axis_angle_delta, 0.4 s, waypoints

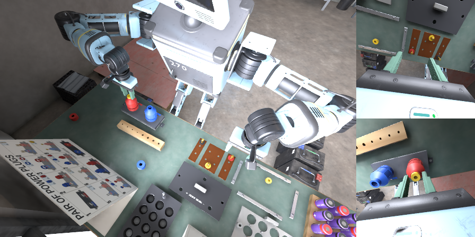R 344 -185 123, 0 0 -100, -1 -100 0, 34. L 377 360 174, -1 -1 -100, 1 -100 1, 68. Base. Camera 686 270 754, -47 -25 -85, -51 86 3

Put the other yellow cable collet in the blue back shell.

right position: 1.0 -5.3 3.6; gripper: 5.6
left position: -1.7 7.4 -3.3; rotation: 0.00 0.00 1.00 6.2; gripper: 4.8
base: 0.0 0.0 0.0
